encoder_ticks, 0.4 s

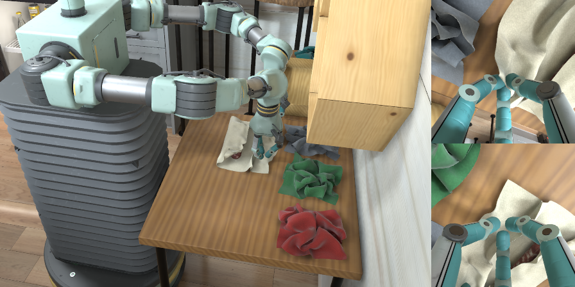R joints 93 6 -110 71 -106 86 38, 558 -3 38, 0 0 -100, -100 0 0, 9, tips 0 -13 147, 10 6 147, -11 6 146. L joints 83 29 -88 84 -127 103 -97, 561 149 48, 0 -4 -100, -50 -87 3, 0, tips 0 12 148, 5 -2 148, -5 -2 149. Torso joints 260. Base. Camera 618 -999 846, -16 77 -62, 98 20 0
3109,2120,797,2861,847,3027,2482,9,0,-13,147,10,6,147,-11,6,146,2989,2378,1042,3004,599,3219,944,0,0,12,148,5,-2,148,-5,-2,149,260,0,0,2048

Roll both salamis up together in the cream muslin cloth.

3116,2120,799,2856,852,3034,2473,23,0,-21,147,18,10,146,-18,10,146,2997,2398,1063,3015,624,3218,933,33,0,-12,133,-26,15,123,27,15,122,260,0,0,2048
